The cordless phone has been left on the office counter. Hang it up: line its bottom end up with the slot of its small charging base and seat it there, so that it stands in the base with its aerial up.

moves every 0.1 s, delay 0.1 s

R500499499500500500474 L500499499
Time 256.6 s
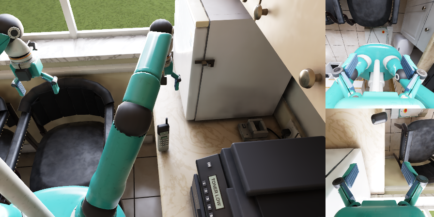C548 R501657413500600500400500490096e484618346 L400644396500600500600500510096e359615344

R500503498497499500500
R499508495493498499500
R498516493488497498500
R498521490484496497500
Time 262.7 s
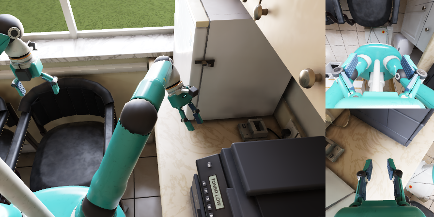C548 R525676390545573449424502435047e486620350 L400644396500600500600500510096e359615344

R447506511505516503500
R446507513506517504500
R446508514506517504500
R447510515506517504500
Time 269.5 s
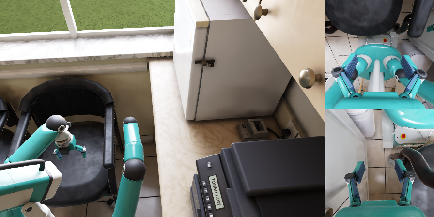C548 R464789410505587450400500490070e473726369 L400744396500600500600500510096e359715344

hold
R501510502499501498515
R501521504499502496500
R501532506498503495500
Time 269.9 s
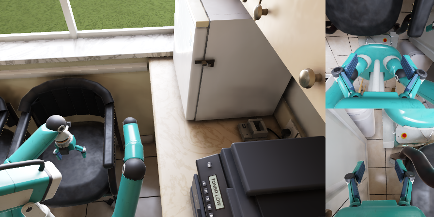C548 R465792411506586450400502491070e473726370 L400744396500600500600500510096e359714344

R502539507498503495500
R501544508498504495500
R500546508499505495500
R499547508499506496500
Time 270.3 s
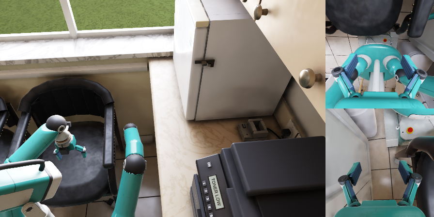C548 R465813415510584446401510498085e472735381 L400744396500600500600500510096e359714344

R498547507499506498500
R497547507499506499500
R495547507499506499500
R494547507500506499500
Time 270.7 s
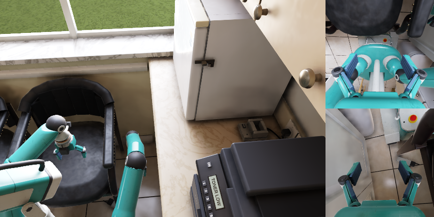C548 R463834418507582443401513507085e472748392 L400744396500600500600500510096e359714344

R493546506500506500500
R491546505501506502500
R489547505501507503500
R487546504502508504500
